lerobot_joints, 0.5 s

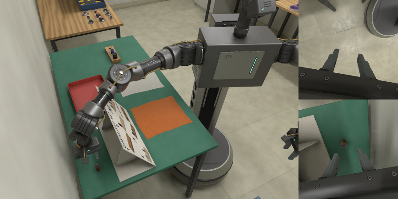R joints 102 60 -129 42 -74 25 48, 467 -724 108, 0 0 -100, 42 -91 0, 46. L joints 106 29 -119 116 -66 4 79, 470 216 108, 0 0 -100, -100 9 0, 48. Torso joints 704. Base. Camera 1000 -479 1032, -70 3 -71, 4 100 0
{"right_j1.pos": 101.5, "right_j2.pos": 60.4, "right_j3.pos": -128.9, "right_j4.pos": 42.1, "right_j5.pos": -74.2, "right_j6.pos": 25.1, "right_j7.pos": 48.5, "right_grip.pos": 42, "left_j1.pos": 105.8, "left_j2.pos": 29.1, "left_j3.pos": -118.6, "left_j4.pos": 116.0, "left_j5.pos": -65.7, "left_j6.pos": 3.5, "left_j7.pos": 78.8, "left_grip.pos": 43, "t1.pos": 703.9, "forward.pos": 0.0, "left.pos": 0.0, "turn_left.pos": 0.0}

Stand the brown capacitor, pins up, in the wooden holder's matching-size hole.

{"right_j1.pos": 101.4, "right_j2.pos": 60.6, "right_j3.pos": -128.9, "right_j4.pos": 42.0, "right_j5.pos": -74.0, "right_j6.pos": 25.2, "right_j7.pos": 48.3, "right_grip.pos": 42, "left_j1.pos": 105.8, "left_j2.pos": 28.8, "left_j3.pos": -118.6, "left_j4.pos": 115.8, "left_j5.pos": -65.8, "left_j6.pos": 3.6, "left_j7.pos": 78.9, "left_grip.pos": 43, "t1.pos": 703.9, "forward.pos": -0.1, "left.pos": 0.0, "turn_left.pos": 0.0}
